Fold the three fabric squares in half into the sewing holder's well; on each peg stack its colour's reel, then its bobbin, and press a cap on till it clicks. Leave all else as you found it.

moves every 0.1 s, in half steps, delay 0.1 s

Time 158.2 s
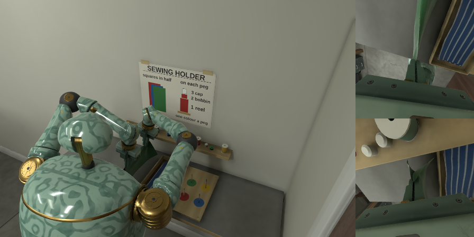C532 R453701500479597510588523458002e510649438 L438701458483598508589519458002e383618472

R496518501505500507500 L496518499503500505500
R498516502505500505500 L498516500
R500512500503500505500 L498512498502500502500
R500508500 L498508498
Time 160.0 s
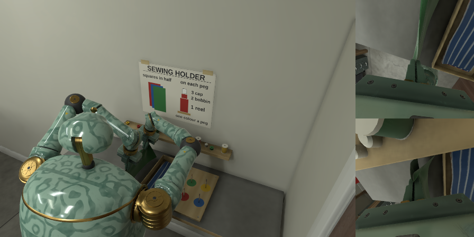C532 R452706501472595514586531459002e513654437 L437707458478597511588524458002e387620472

R509512495502500502500 L509512493
R511516494 L511516494
R513518494502500502500 L512516492502500502500
R513518494502500502500 L512516492
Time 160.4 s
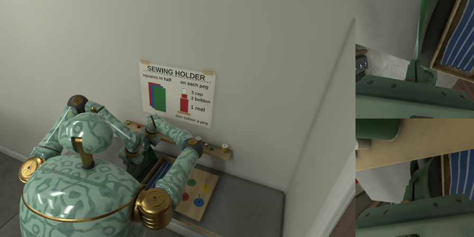C532 R454709500471595514585532459002e516656436 L439710457478597511587524458002e389622472

R513518494502500502500 L512516492
R513518492502500502500 L512518492
R518516491502500502500 L518518489
R524516488501500504500 L527516486
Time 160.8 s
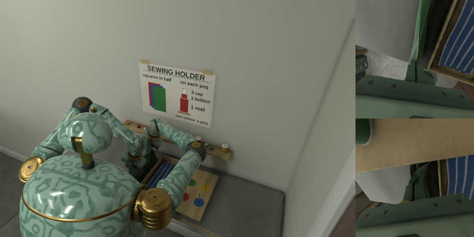C532 R457713499470594515585534460002e519659434 L442713456477597511587525458002e394624472

R527516484501500504500 L529514485
R527516484 L529514485
R527514486502500502500 L529516485500500500500
R527516486501500504500 L529516485
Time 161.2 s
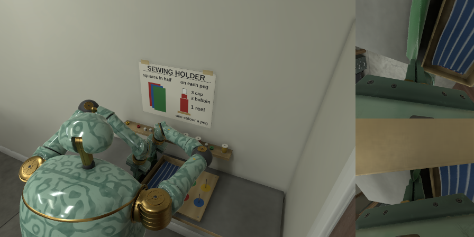C532 R463717496468593516584536460002e525662431 L448717453477597511587526458002e401627470

R527516484501500504500 L529516485
R527514484502500502500e526520476 L529514485
R527510484502500502500 L529510485e526516490
R529508485502500502500 L531506483e526518490
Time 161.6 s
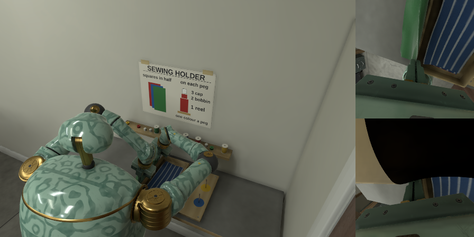C532 R469720493465592517583539460002e531665426 L454720450477597511587526458002e407630468

R529506485502500502500 L531504483
R529504483502500502500 L531504485
R529504483502500502500 L531506483e529520487
R529504485 L529506485e523530494
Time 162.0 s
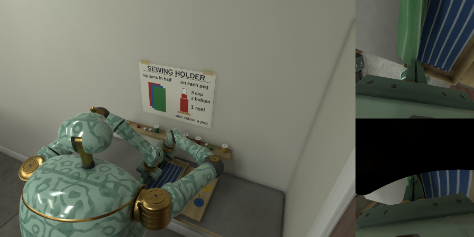C532 R475721489464591518583540461002e536667421 L461721447477597511587526458002e413634465

R524504488500500502500 L524504488e517528497
R518502489 L520502489
R514502490502500502500 L516502490
R512502492 L512502492e511514496
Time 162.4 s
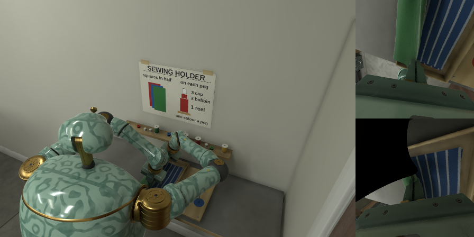C532 R480722487463591518582542461002e540668417 L466722444477597511587525458002e417638463

Le504512501
hold
L500498500
hold
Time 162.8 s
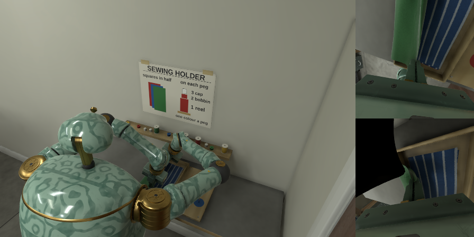C532 R481723486462591519582542461002e542668415 L467723443477597511587525458002e418640463

hold
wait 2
R505500497 L500500498
R509502495 L505502497
R513504492 L511504494
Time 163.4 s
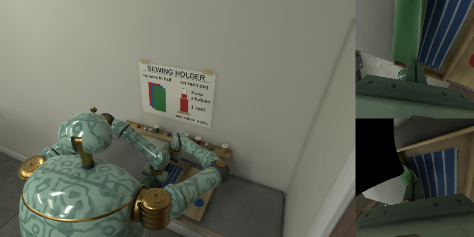C532 R482723486462591519582542461002e542668415 L468723443477597511587525458002e418640463

R516504490 L516504490e513520494
R518504489 L516506490e513526496
R518504489 L516506490e511524496
R518506489 L515506492e511518494
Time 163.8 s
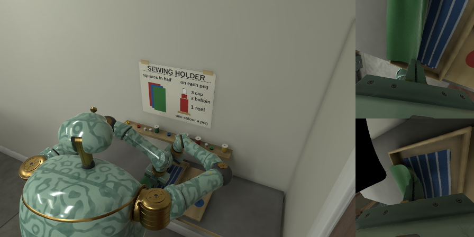C532 R485724485462591519582542461002e544668412 L471724442477597511587526458002e421644462

R518506489 L515504492502500500500e511522494
R518506491 L516506490e513526492
R518504491 L516506490e512522492
R516506490 L512506492e507520495
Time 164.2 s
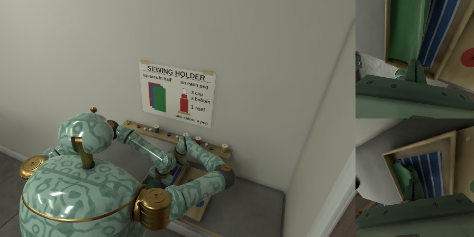C532 R489725483462591519582542461002e546669409 L474725440477597512587526458002e423649460

R513508492 L509508493e505520497
R513508494 L509508495498500498500e504522499
R513506494 L511508496e504520499
R511504494 L509506495e505514497
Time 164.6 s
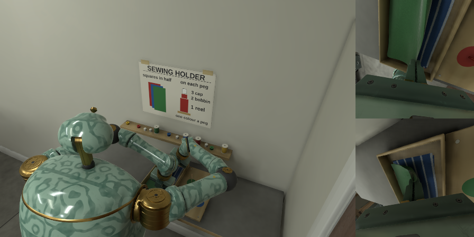C532 R492727481462591519582542461002e547669407 L477727439477597511587525458002e425653460

R509504493 L507506495
R507502495 L505504497
R505502497
L500500498
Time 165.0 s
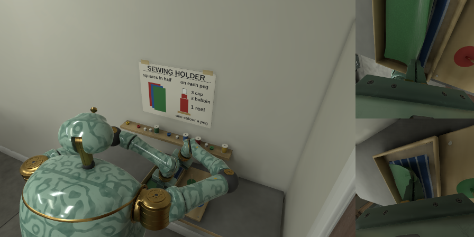C532 R495728480462591519582542461002e548670405 L479728438478597511587525458002e426655459

L500500498
hold
hold
R498500500500500500512 L498498500500500500512
hold
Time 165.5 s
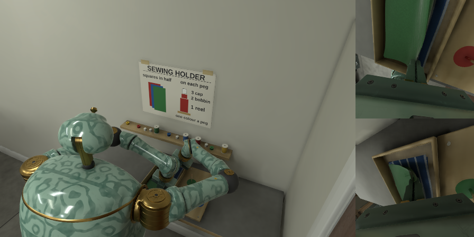C532 R495728480462591519582542461002e548670405 L479729438478597511587524458002e426656459

hold
L500500498
hold
hold
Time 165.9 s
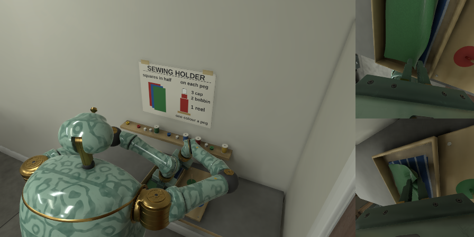C532 R495728480462591519582542461014e548670405 L479728438478597511587524458014e426655459

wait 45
R502498498 L500498498
R503496496 L502496498500500498500e500510502
R507492495 L507492497499500496500
R509488495 L507488495497500495500
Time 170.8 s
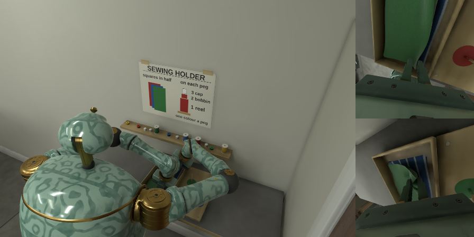C532 R495728480462591519582542461014e549670405 L479728438479597511588524458014e426656459

R511486496498500500500 L507486495497500495500
R511486494 L509488495499500496500
R511486494498500498500 L509488497499500494500
R509486493 L509486495497500493503
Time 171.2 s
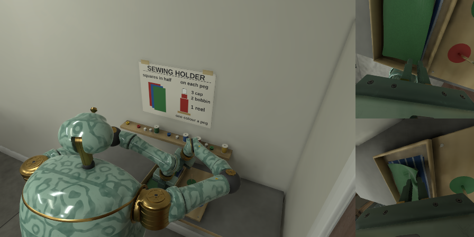C532 R498725479463591518582542461014e550668404 L481726437482598509588520457014e425656459

R507480495497500493500 L505480497497500493500
R507474497495500491504 L503474496497500493500
R505470497496500489500 L502470498497500493500
R505472497494500489500 L502472498497500493503
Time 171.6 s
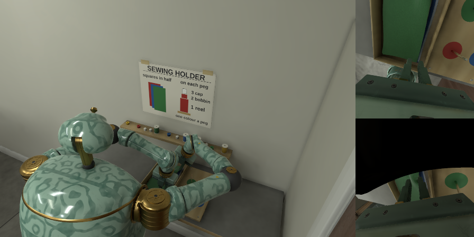C532 R500721478467593516584537460018e550665404 L482721436487599506589514457017e424654461

R505472497494500489500 L502472498497500493500
R505470497494500487507 L500470498495500491505
R500460498492500485500 L498462500495500491500
R493450503491500480505 L494452501495500491505
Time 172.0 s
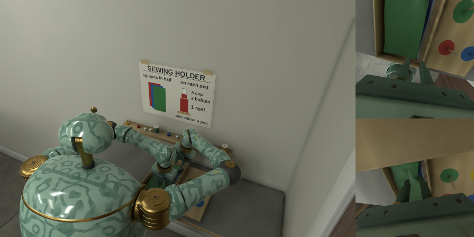C532 R501715477476596512587527458025e549660406 L483715436493600504590508457025e421651463

R491446505490500478500 L491446503496500489500
R491450503489500480500 L491450503496500489500
R496468501494500487500 L493468503
R498488500 L498490500498500500500
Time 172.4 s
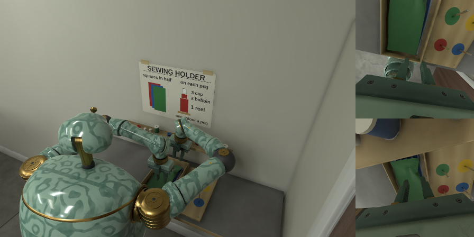C532 R499704478490599505590511457030e544650413 L481704437500600501590500457030e415645467

hold
L500500498
L498498500
R498490500e498488498 L498490500e499482496
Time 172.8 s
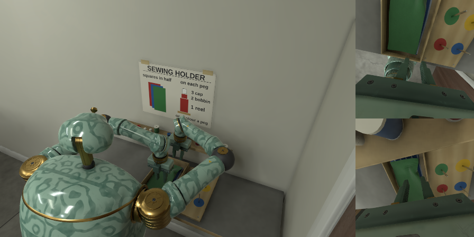C532 R499704478491599505590510457030e543648414 L481704437500600500590500456030e415644467

R500474498e495470495 L500476498e496454487
R500458498e491456490 L499460496e495436481
R499448496502500500500e489446490 L499448496502500498500e493428479
R498454498e489452492 L498452498e493438481
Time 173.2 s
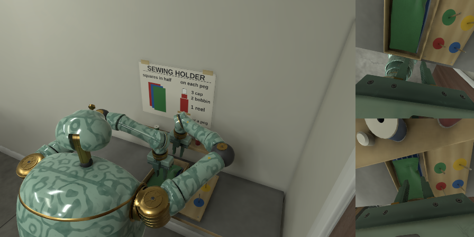C532 R499697478491599505590511457030e542643413 L481698437500600501590500456030e414636465

R500456500e489454492 L500456500e495446483
R500458500e489454494 L500460500e495450483
R498462498e489458494 L498464500e496456487
R500460498e489458494 L498460500e496456487
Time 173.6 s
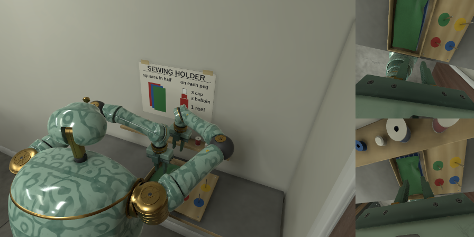C532 R499688478491599505590511457030e540632411 L481689437500600501590500456030e413623461

R500456500e489452494 L500456500e496452485
R500464500e489458496 L500462498e496458487
R500462500e489458496 L500460500e496458487
R500458500e489454496 L500458502498500500500e496454487
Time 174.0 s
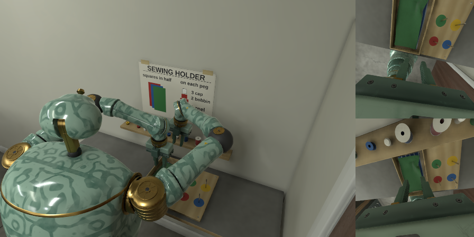C532 R499680478491599505590511457030e537623410 L481680437500600501590500456030e412614458

R500466500e488458498 L498466500e498460489
R500480500e490470498 L498480500e500470490
L500492500e499484496
R500500500498500500500 Le502498498
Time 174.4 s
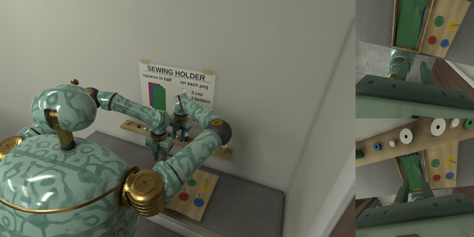C532 R499674478491599505590511457030e535614409 L481674437500600500590500456030e412605455

hold
hold
L498496500500500500500
R499494496 L494498501
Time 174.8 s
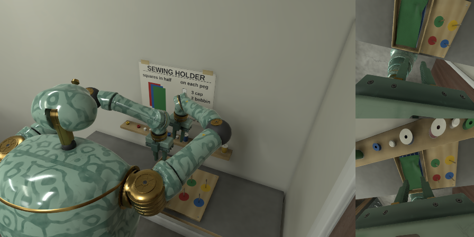C532 R499674478491599504590510457030e535614410 L481674437500600500590500456030e412605455

R499486496 L483498507502498500500
R495476493500502498500 L465496516502496498503
R492462488499502496500 L440494528504496499500
R492450487499502496500 L423494536504494499503
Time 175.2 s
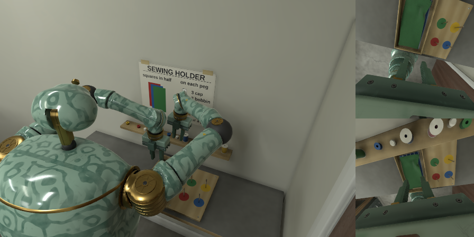C532 R499671477492600505589510456030e535613409 L476674440501600501591500458033e408604457

R490446486499502496500 L418494539504492499500
R492448485497502495500 L418494539504492499500
R492448485497502495500 L416496541506494499500
R492446485497502495500 L416496541506494499504
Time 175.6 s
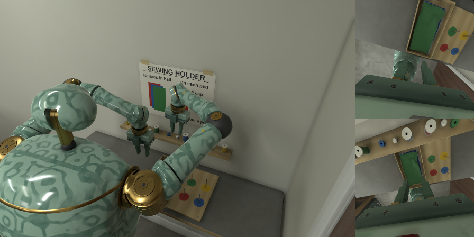C532 R497660474495600503589506455030e534606408 L459673448503600505593500463034e392600465

R492446485497502495500 L416494539506492499500
R492448485497502495500 L416494541506492501500
R492448485 L418494541506494501500e415500510
R485446481499500496500 L416496543506494499500
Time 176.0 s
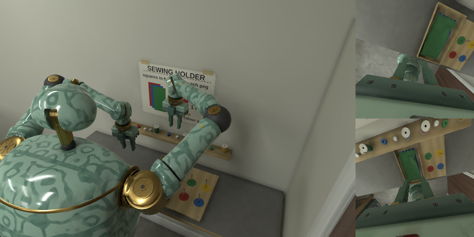C532 R496649471498600501589502454030e532599406 L441672457504599510595500468038e373597468

R462444471 L415496547506490499500
R442444460 L412496550508488499504
R435442454 L412494552508490501500
R435442453 L412496554508490501500
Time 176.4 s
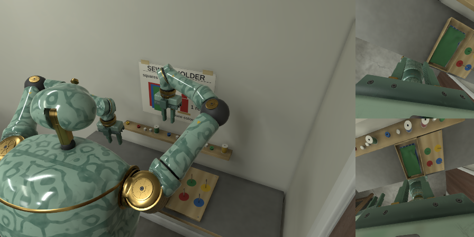C532 R487637464500600501589500454030e529591404 L423671468504599515597500474042e353598468

R435442453 L412496554508488499500
R435442454 L410496554510488500500
R435442454498498502500 L410496554510490502500
R435442453 L412494554510490502503
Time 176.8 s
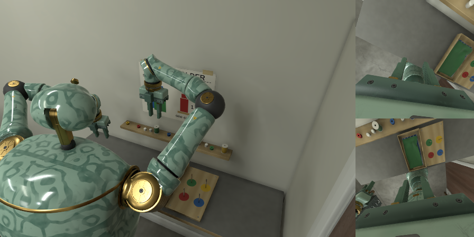C532 R473624454500600501589500454030e524584403 L404670480504598522598500482042e333602464

R435444454 L412494554508488499500
R435444454 L412496554508488499503
R435442454 L410496554510488500500
R439444455 L414496552510490502500
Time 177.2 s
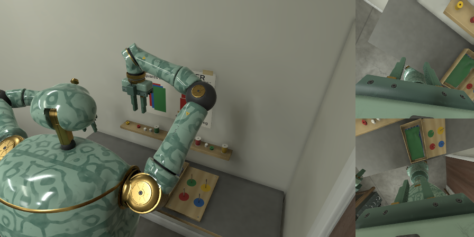C532 R459613444500600501589500455030e517576402 L386670492503596528599500490047e317608456

R448452461 L428496545508492501500
R459462469500498500500 L441496535506492501500
R469472479 L455496527504494501500
R478480484 L468498519504496501500
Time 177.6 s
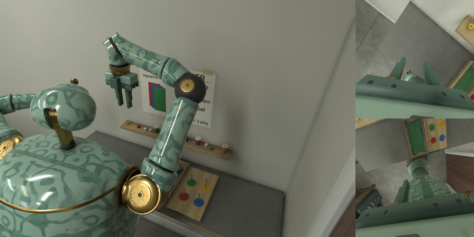C532 R449603437501600501589500455030e509570400 L371669501501595533600500496047e307614448

R489490492
L498498502
hold
hold
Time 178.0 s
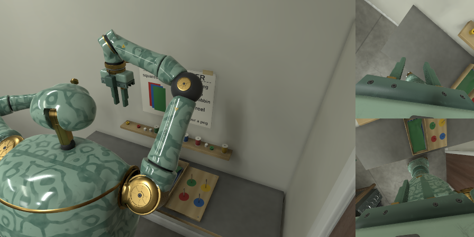C532 R447601435500600500589500455030e506568400 L368669503501594534600500497047e305616446

hold
hold
B502497495
B505491482
B509483466
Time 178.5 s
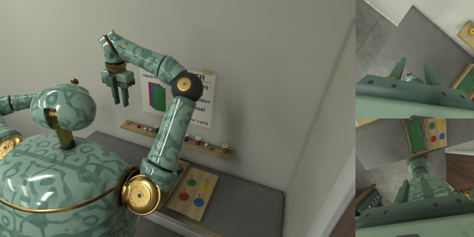C532 R448601435501600500589500454030e507568399 L370669503501594534600500496047e306615447

B513476452
B516470441
B518466433
B519464430
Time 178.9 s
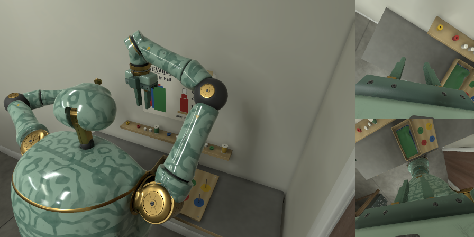C532 R471601431500600500581500441030e522568388 L405669510506594533598500481047e329615462

R501498496 B518465431
B516468438
B514473447
B511480460
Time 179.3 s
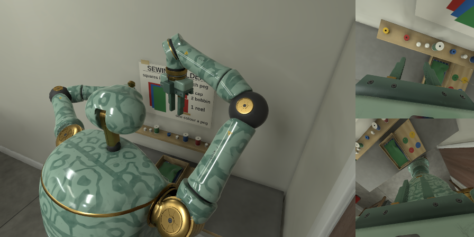C532 R500601421500600500568500427030e541568369 L450669511512594532593501462047e367615480

B507488476
hold
hold
hold
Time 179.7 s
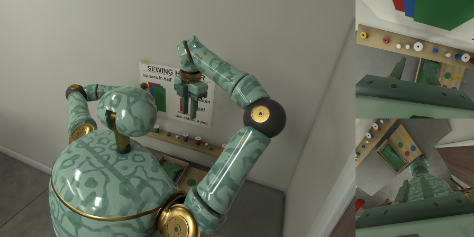C532 R508601416500600500564500423030e548568360 L464669510514594531590501457047e383615484

hold
hold
L504504503
L505510509
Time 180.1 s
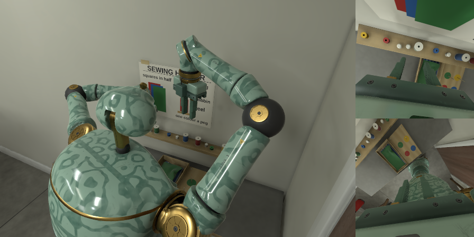C532 R508601416500600500564500423030e548568360 L464669510514594531590501457047e383615484

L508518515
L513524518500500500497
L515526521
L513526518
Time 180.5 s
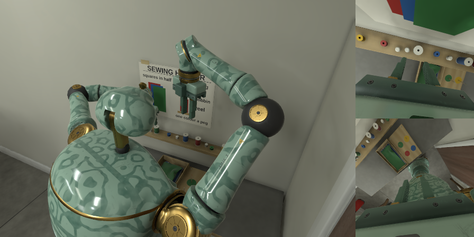C532 R508601417500600500564500423030e548568360 L466673513514594531590501457044e386616485

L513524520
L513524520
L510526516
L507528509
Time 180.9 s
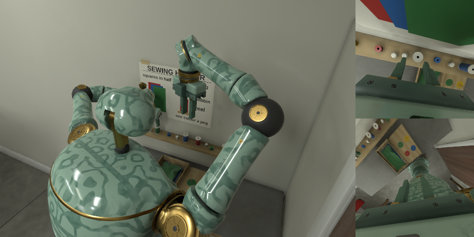C532 R508601417500600500564500423030e548568360 L469679518514594531590500457044e390617487

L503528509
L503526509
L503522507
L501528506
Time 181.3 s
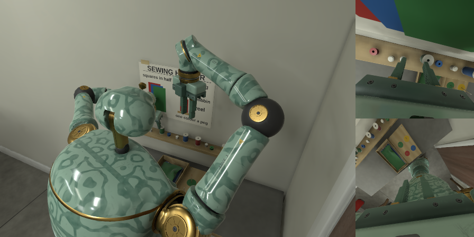C532 R507601416500600500564500423030e548568360 L470683520515594531590500457044e391619488

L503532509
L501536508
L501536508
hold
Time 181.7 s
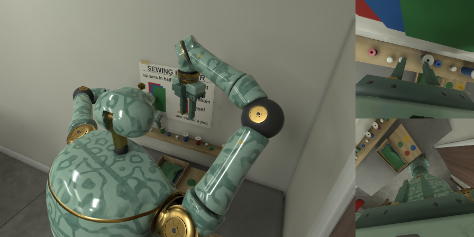C532 R507601415500600501564500423030e548568360 L470683520518593531590497456043e391619488

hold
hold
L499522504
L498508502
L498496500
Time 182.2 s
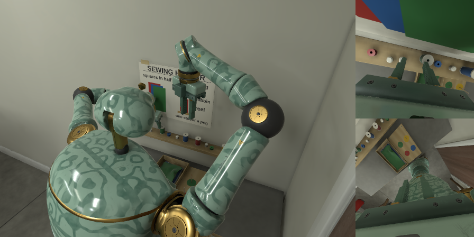C532 R507601416500600500564500423030e548568360 L470683520518594530590497456044e391620488

L501484496501500506503
L504476490
L507474485502500502503
L513482482
